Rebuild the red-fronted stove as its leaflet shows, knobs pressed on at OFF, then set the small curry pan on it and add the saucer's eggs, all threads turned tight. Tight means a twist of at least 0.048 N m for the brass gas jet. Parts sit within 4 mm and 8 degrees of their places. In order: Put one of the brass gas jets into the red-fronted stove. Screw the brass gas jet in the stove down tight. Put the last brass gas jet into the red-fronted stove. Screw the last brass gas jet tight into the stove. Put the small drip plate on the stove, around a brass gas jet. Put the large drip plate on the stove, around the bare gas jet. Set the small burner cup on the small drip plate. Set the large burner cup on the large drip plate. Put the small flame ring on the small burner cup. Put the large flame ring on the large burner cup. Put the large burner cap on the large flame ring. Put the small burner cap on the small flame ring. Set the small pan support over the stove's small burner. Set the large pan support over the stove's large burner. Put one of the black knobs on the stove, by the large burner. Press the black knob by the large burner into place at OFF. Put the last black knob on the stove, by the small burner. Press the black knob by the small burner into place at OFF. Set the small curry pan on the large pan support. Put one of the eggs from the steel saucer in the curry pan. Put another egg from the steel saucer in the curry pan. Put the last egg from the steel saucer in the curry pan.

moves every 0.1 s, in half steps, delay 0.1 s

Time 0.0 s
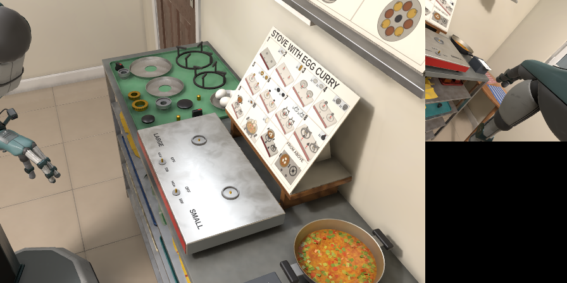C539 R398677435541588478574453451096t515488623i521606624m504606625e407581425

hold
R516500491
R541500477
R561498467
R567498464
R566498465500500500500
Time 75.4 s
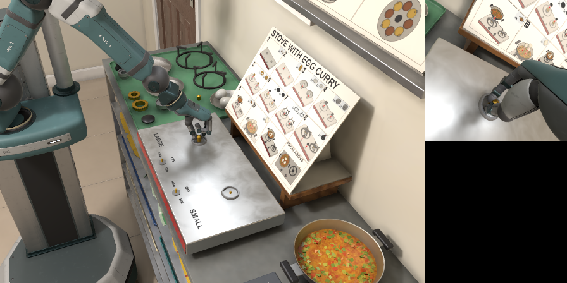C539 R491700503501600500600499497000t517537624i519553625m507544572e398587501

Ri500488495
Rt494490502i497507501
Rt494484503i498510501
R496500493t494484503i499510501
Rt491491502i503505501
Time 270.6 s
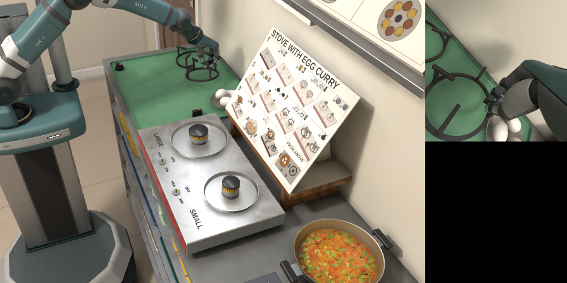C539 R497692600500600500586500551000t514539624i520553626m503554624e405603541

R499498501
hold
hold
R496488487501502499500
R493478471501504499500
R491470451501506499500
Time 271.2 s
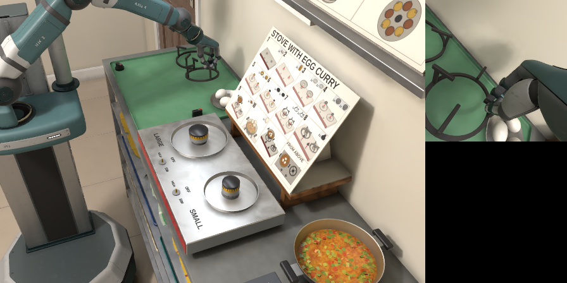C539 R497692600500600500586500551000t514539624i520553626m503554624e405603541

R489468437500508500500
R489466419501512501500
R487462407501514501500
R487460396500516503500
R490460390499516501500
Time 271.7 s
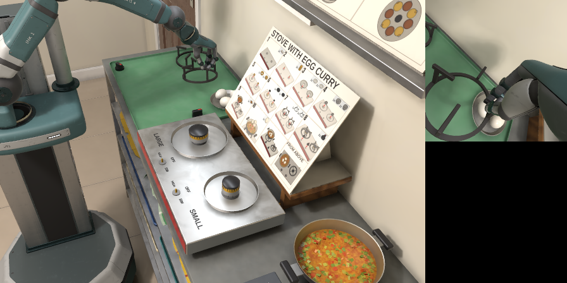C539 R494684582501600501590499543000t514539624i520553626m503554624e398593532

R492464386499518501500
R494464385499520501500
R497466382500520503500
R499468382499522501500m502491496
R502470383499522501500
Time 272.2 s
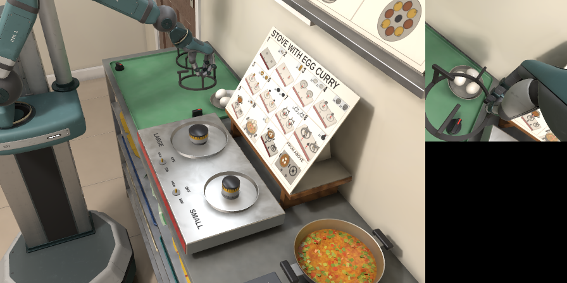C539 R492675554500600501596500528000t514539624i520553626m503554624e389584520

R507470381500522500500
R508472380499522501500
R510476379500524503500
R514478380500524503500
R517480381500524500500
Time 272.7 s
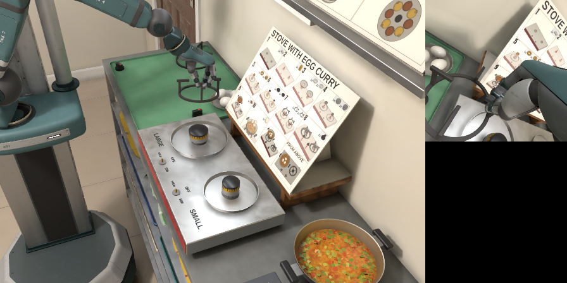C539 R493668525499600501600501508000t514539624i520553626m505554625e384581511

R518484379500522500500
R520486378500522500500
R522490378500522500500
R524494380500522500500
R525500378500520500500
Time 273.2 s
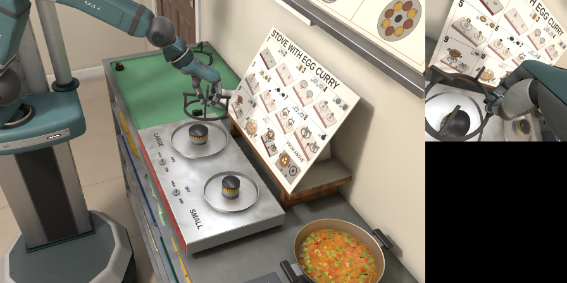C539 R498664496499600501599501488000t514539624i520553626m505554625e386582504

R526504380500520500500
R525510381500520500500
R526516382500518500500
R523524385500518500500
R523532388500516500500
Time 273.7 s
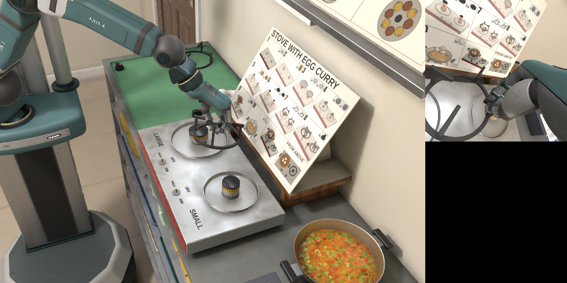C539 R503665469499600501596502472000t514539624i520553626m505554625e395588495

R520540399499514499500
R516544410499512499500
R511542426499510499500
R507538442499508499500
R504532459500506500500t506533484
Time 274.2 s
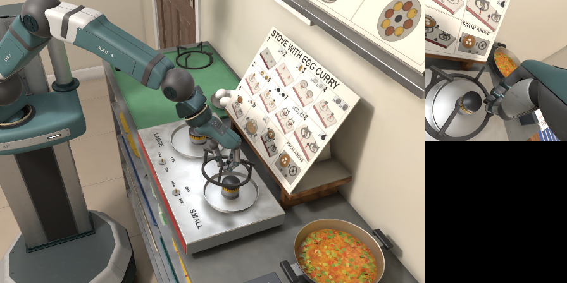C539 R509676442498600501591502459000t514539624i520553626m505554625e404598484

R502524472500504500500
R501512486
Ri498475487
hold
hold
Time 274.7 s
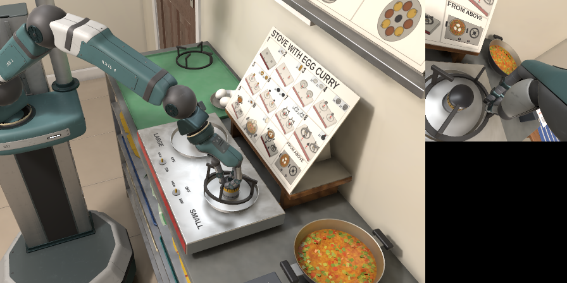C539 R509681435498600501590502456000t515539624i521553626m505554625e407602481

R504512502
R505526503
R503532503501500499500
R499526501
R496518498
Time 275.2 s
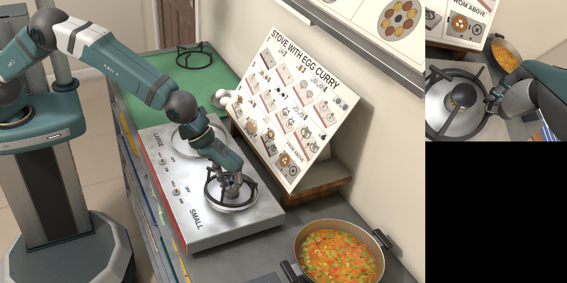C539 R510686436499600501590502456000t515539624i522553626m505555625e408603480

R497514497
R497508497500502500500
hold
R499500501500500500500
hold
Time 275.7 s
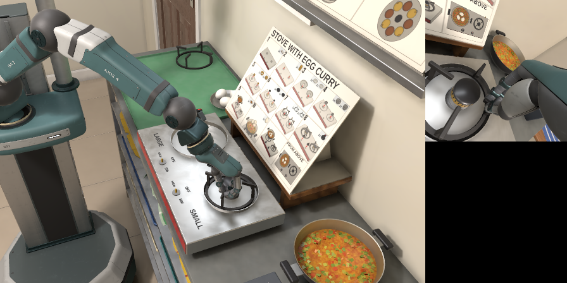C539 R509689435499600501590501455000t515539624i522552626m505555625e408604480

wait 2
Rt503518494i498488495m499495498
Rt500499500i500499500m500499500
Rt500498500i500502500m500502500
Rt500496500i501504500m501504500
Rt501494499i500514500m500508499
Rt501494499i500510499
Rt500497500i499505499m499503500
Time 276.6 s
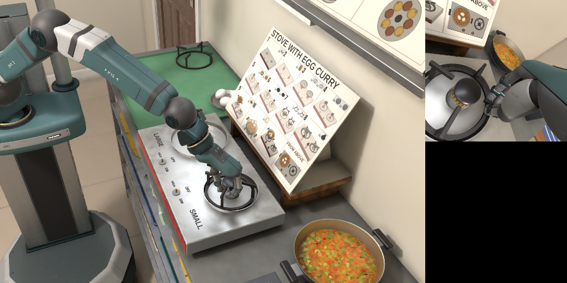C539 R509689435499600501590501456010t515534625i522558626m505559625e408604480

Ri499499499
Rt500501500
Ri500499500
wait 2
R499478499
R499460501
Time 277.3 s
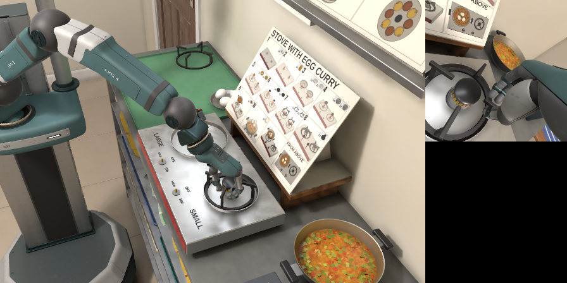C539 R509689435499600501590501456016t515531624i521563625m504562625e408604480

R495456518500498500500
R491468541500494500500t500497500i500502500m500503500
R486480571500490500500
R482488597500486500500m500502500
R478494611500484500500
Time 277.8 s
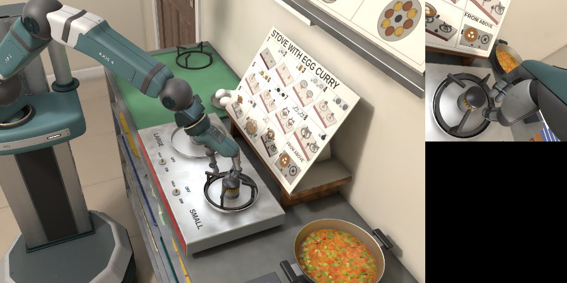C539 R507680445499600501592501460020t515529624i521564625m504565625e404598484

R479498615501482501500
R481502616501482501500
R485504618500480500500
R486504620500480500500
R486506620501480501500
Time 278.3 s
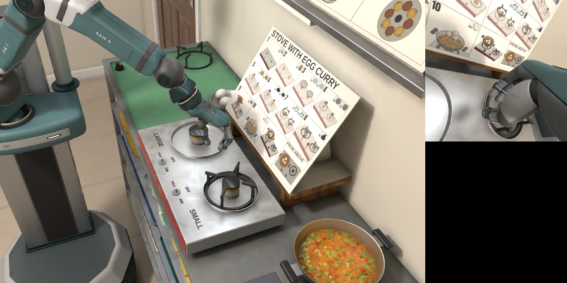C539 R503681474500600500597500476021t515529624i521565625m504565625e397589496

R489506620501480501500
R491508618500480500500
R492510620500478500500
R495510620500478500500
R496510622500478500500
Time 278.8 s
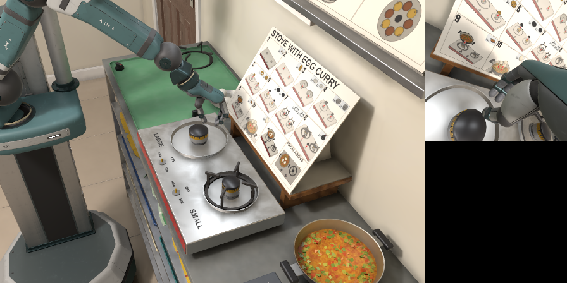C539 R500683503499600500600501494021t515529624i521565625m504565625e394587505

R498510620501478499500
R499510622501478499500
R500510620501478499500
R503512621500478500500
R505512619500480500500
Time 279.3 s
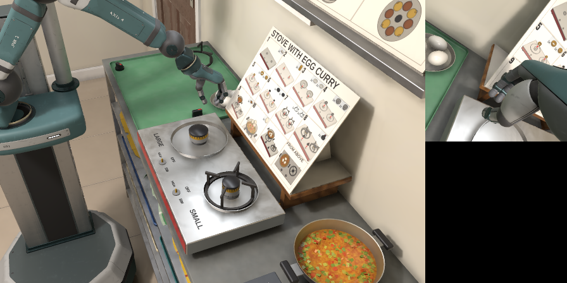C539 R500685533500600500599500514021t515529624i521565625m504565625e396588514

R506512621503480500500
R506512621501480499500
R506512621501480499500
R508514619501482499500
R510514620501482499500
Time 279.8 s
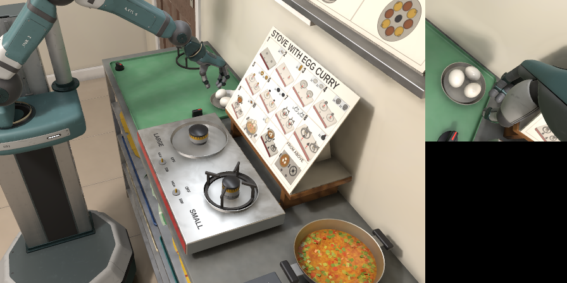C539 R502688562500600500595500531021t515529624i521565625m504565625e402593524

R513514617500482500500
R513514617500484500500
R513516617501484499500
R514518614501486499500
R514518608501486499500
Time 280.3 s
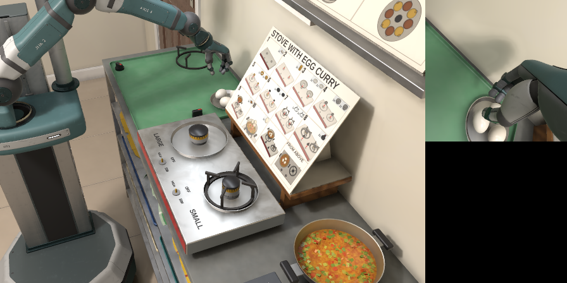C539 R506692592500600500589500545021t515529624i521565625m504565625e409605537

R512518588501490499500
R508516566501492499500
R504510534
hold
hold
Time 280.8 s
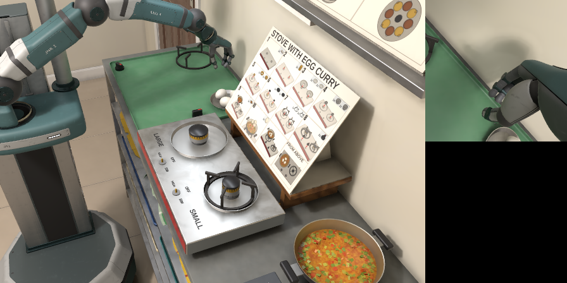C539 R509696609500600500586500551021t515529624i521565625m504565625e413618547

hold
hold
hold
R500500497
hold
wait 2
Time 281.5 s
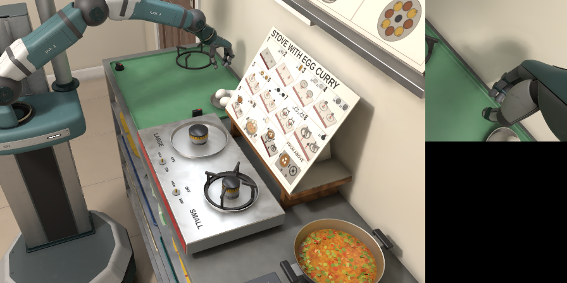C539 R509696608500600500586500551021t515529624i521565625m504565625e413617547

B496500500
B486500500
B470500501
B456500502
B445500502
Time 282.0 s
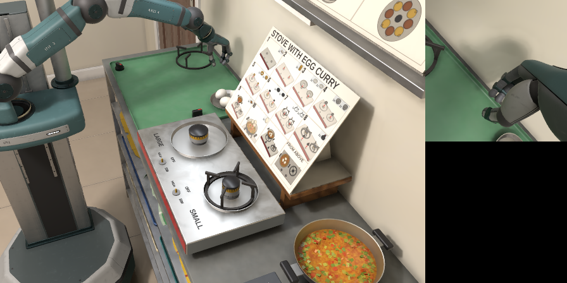C539 R506696616500600501586500551021t515529624i521565625m504565625e411617552

B440500502
B440500502
B445500503
B455500502
B469500501
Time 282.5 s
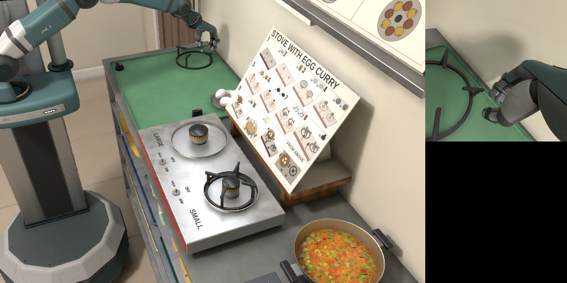C539 R494696644500600500585500552021t515529624i521565625m504565625e400617579

B486500501
hold
hold
hold
hold
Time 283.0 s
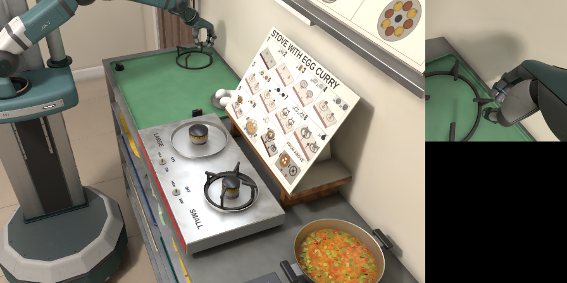C539 R492696649500600500585500552021t515529624i521565625m504565625e397617587

hold
hold
R512500505
R526500511
R533500513
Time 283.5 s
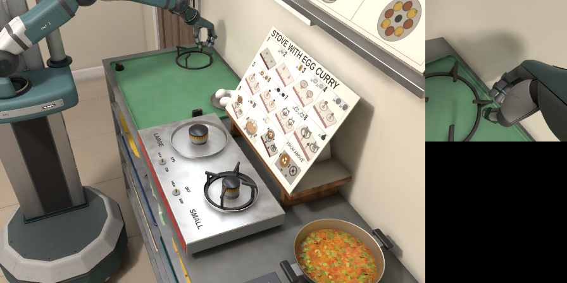C539 R493696650500600500585500552021t515529624i521565625m504565625e398618587

R529500512
R517498507
hold
R501498499
hold
R500502500
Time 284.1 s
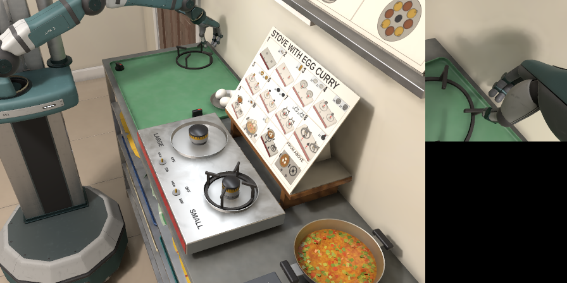C539 R498696652500600500585500552021t515529624i521565625m504565625e401627589

R499516499500500500500
R499530499
R499534499
R499532499
R500524500
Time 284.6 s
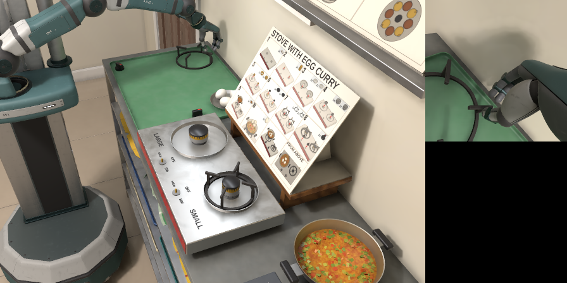C539 R498702652500600500585500552021t515529624i521565625m504565625e402628589

R499518499
R492508485501502499500
R483502469501504499500
R478498461500504500500
R477500462
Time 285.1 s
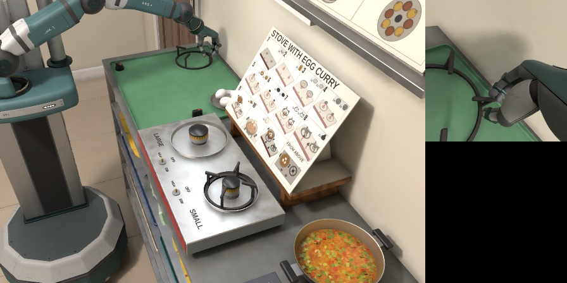C539 R496705648501600501586499550021t515529624i521565625m504565625e401625588

R475500463499502501500
R472498463500504500500
R471498464
R469498469
R468500473
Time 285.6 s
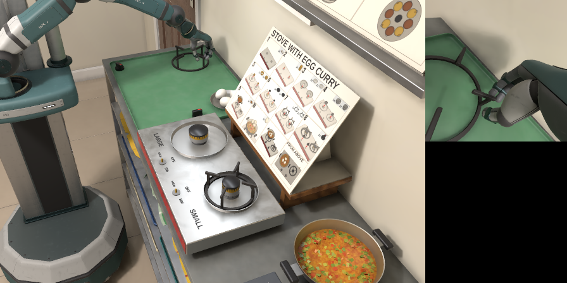C539 R490705639501600501587499548022t515529624i521565625m504565625e397614583

R466500474499502501500
R466500474
R470496479i500499500
R482480489
R493464498
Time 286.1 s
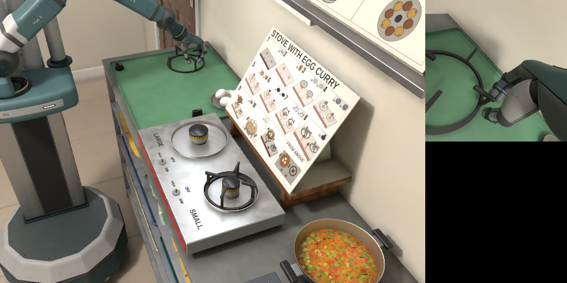C539 R482704633501600501588499548022t515529624i521565625m504565625e392606580

R498462513500498500500
R497470524500496500500
R496480528
R497484524500496500500
R498490513
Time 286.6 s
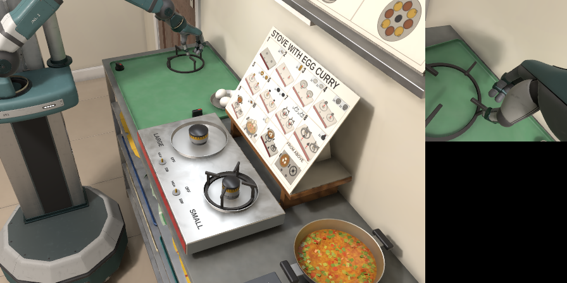C539 R481697637500600501587499550021t515529624i521565625m504565625e390603580

R500496506
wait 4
R499500501
hold
hold
hold
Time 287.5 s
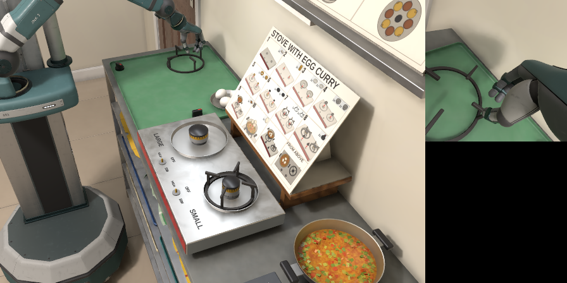C539 R481696638501600501586499551021t515529624i521565625m504565625e390604580

R496514504
R491528508499498501500
R491536508
R496532504
R499526501
R499518501
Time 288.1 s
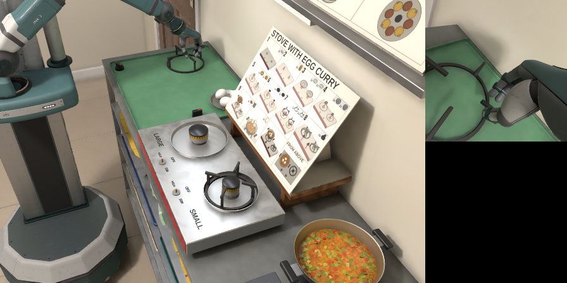C539 R479702640500600500586500551021t515529624i521565625m504565625e391606582

R499510501
hold
hold
Rt500504500i500495500m500495500
hold
Rt500504500i500495500m500495500
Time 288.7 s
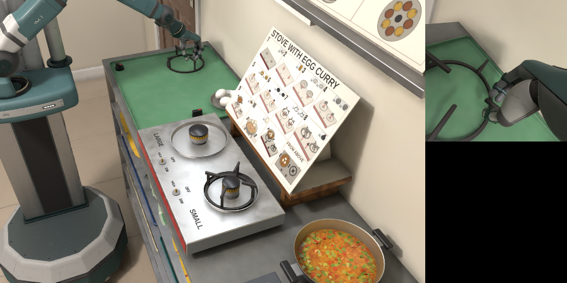C539 R479705640500600500586500551019t515529624i521563625m504564625e392607583

Rt500504500i500495500m500495500
Ri500495500m500495500
Rt500504500i500494500m500495500
Rt500504500i500494500
R499500499t500504500m500500499
